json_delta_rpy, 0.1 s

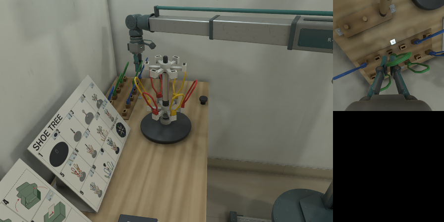R 966 -343 145, -6 20 -98, 33 93 17, 5. Base. Camera 652 834 749, 12 -80 -59, -99 -14 -1

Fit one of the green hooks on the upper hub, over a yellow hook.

{"arm": {"position": {"x": -2.4, "y": 7.7, "z": 20.1}, "rotation": {"roll": -0.6, "pitch": -1.5, "yaw": 6.8}, "grip": 0.00}}
